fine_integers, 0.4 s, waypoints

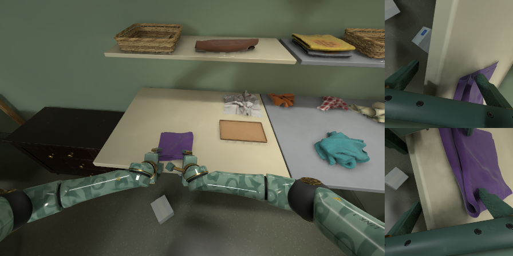R 488 84 797, 62 35 -70, 75 0 66, 110. L 488 200 795, 67 -1 -74, 74 1 67, 110. Base. Head 6 46. Camera 136 8 1405, 69 7 -72, 10 -99 0
48765,8419,79682,17616,20168,10608,10969,48788,20037,79476,17834,17921,6847,11000,0,0,0,1007,8001

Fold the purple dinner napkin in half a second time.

46755,8417,79082,16845,19677,11141,10955,46778,20035,78876,17312,17350,7535,10998,39,-1,0,1005,8006
